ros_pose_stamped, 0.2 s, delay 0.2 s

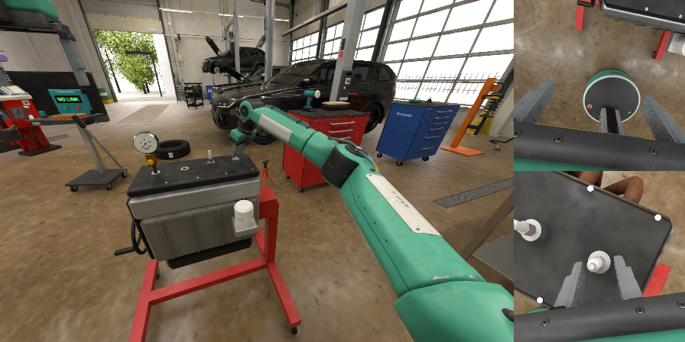R 843 -171 51, 36 24 -90, 56 -83 0, 37. L 614 235 337, 0 0 -100, 0 -100 0, 110. Camera 142 -30 336, 84 -28 -47, -32 -95 0
right_pose: {position: {x: 0.8433, y: -0.1712, z: 0.0511}, orientation: {x: -0.932, y: -0.287, z: -0.212, w: 0.064}}
right_gripper: {position: 0.0365}
left_pose: {position: {x: 0.6138, y: 0.2353, z: 0.3368}, orientation: {x: -1.000, y: 0.000, z: 0.001, w: 0.000}}
left_gripper: {position: 0.1100}

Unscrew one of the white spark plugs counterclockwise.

right_pose: {position: {x: 0.8426, y: -0.1635, z: 0.0518}, orientation: {x: -0.966, y: 0.135, z: -0.219, w: -0.032}}
left_pose: {position: {x: 0.6144, y: 0.2357, z: 0.3365}, orientation: {x: -1.000, y: 0.000, z: 0.001, w: 0.001}}
